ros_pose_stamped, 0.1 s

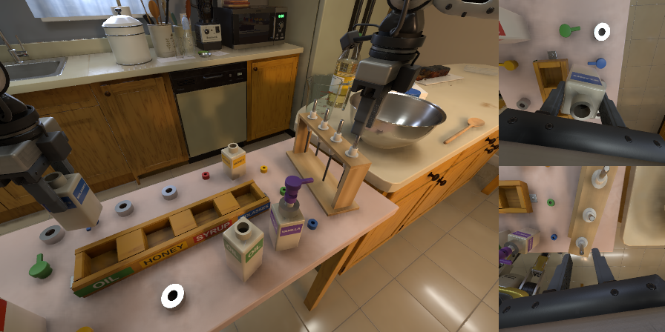R 433 -312 224, 0 0 -100, 51 -86 0, 34. L 441 254 147, 0 1 -100, 100 3 0, 52. Base. Camera 123 -17 424, 75 -16 -64, -21 -98 0
right_pose: {position: {x: 0.4330, y: -0.3123, z: 0.2244}, orientation: {x: 0.965, y: 0.262, z: -0.002, w: 0.001}}
right_gripper: {position: 0.0340}
left_pose: {position: {x: 0.4415, y: 0.2543, z: 0.1470}, orientation: {x: -0.696, y: -0.718, z: -0.001, w: 0.003}}
left_gripper: {position: 0.0518}
base: {forward: 0.0000, left: 0.0000, turn_left: 0.000}

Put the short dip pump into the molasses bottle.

right_pose: {position: {x: 0.4329, y: -0.3124, z: 0.2245}, orientation: {x: 0.965, y: 0.262, z: -0.002, w: 0.001}}
left_pose: {position: {x: 0.4446, y: 0.2015, z: 0.1520}, orientation: {x: -0.681, y: -0.733, z: -0.001, w: 0.003}}
left_gripper: {position: 0.0457}
base: {forward: -0.0002, left: 0.0000, turn_left: 0.000}
